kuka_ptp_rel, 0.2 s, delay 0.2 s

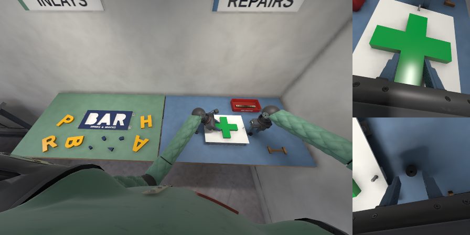R joints 43 58 -70 97 63 -73 -151, 693 -416 55, 0 0 -100, 17 -99 0, 46. L joints 8 -4 -24 93 41 -73 122, 670 -174 65, 14 -76 -64, -98 -18 0, 48. Torso joints 930. Base. Camera 133 9 859, 56 13 -82, 22 -98 -1

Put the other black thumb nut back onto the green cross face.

L: PTP_REL {A1 0.02, A2 0.12, A3 0.11, A4 0.69, A5 0.02, A6 -0.56, A7 0.37}
L: GRIP(65.6)
